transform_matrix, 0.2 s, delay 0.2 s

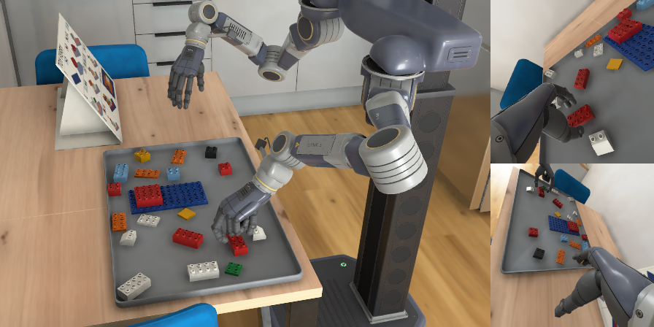R 421 -291 141, 0 0 -100, 58 82 0, 96, tips 15 -12 123, 21 106 124, 4 106 125, -13 107 122, -28 104 102. L 411 222 45, 0 0 -100, -99 -11 0, 46, tips 16 -16 125, 24 -77 126, 6 -77 125, -10 -40 66, -22 -39 60. Base. Camera 664 1242 907, -21 -81 -54, -97 24 2
right matrix: -0.817 0.577 -0.005 0.421 0.577 0.817 -0.002 -0.291 0.003 -0.004 -1.000 0.141; gripper: 0.096; thumb: 0.015 -0.012 0.123; index: 0.021 0.106 0.124; middle: 0.004 0.106 0.125; ring: -0.013 0.107 0.122; little: -0.028 0.104 0.102
left matrix: 0.108 -0.994 0.001 0.411 -0.994 -0.108 -0.001 0.222 0.001 -0.001 -1.000 0.045; gripper: 0.046; thumb: 0.016 -0.016 0.125; index: 0.024 -0.077 0.126; middle: 0.006 -0.077 0.125; ring: -0.010 -0.040 0.066; little: -0.022 -0.039 0.060
base: 0.000 0.000 0.000

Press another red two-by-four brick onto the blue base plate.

left matrix: 0.108 -0.994 0.001 0.412 -0.994 -0.108 -0.001 0.222 0.001 -0.001 -1.000 0.025; gripper: 0.022; thumb: 0.015 -0.028 0.125; index: 0.024 -0.065 0.126; middle: 0.006 -0.065 0.125; little: -0.021 -0.040 0.060
